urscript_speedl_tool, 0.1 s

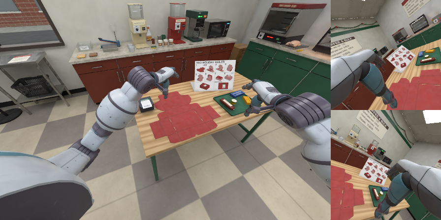R 409 370 445, 9 87 49, 15 -50 85, 119, tips 21 -14 152, 30 130 154, 6 130 155. L 31 371 577, 25 87 43, -43 50 -75, 119, tips 21 14 152, 30 -130 154, 6 -130 154. Base. Head 20 45. Camera 724, 0 70 71, 100 0 0

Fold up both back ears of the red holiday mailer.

speedl(in_tool([0.000, 0.000, 0.000, 0.00, 0.00, 0.00]), a=5) # right
rq_move(0) # right
set_thumb([0.000, 0.000, 0.000]) # right
set_index([0.000, 0.000, 0.000]) # right
set_middle([0.000, 0.000, 0.000]) # right
speedl(in_tool([0.000, 0.000, 0.000, 0.00, 0.00, 0.00]), a=5) # left
rq_move(0) # left
set_thumb([0.000, 0.000, 0.000]) # left
set_index([0.000, 0.000, 0.000]) # left
set_middle([0.000, 0.000, 0.000]) # left
set_base([0.064, -0.177, 0.29])
set_head([0.00, 0.00])
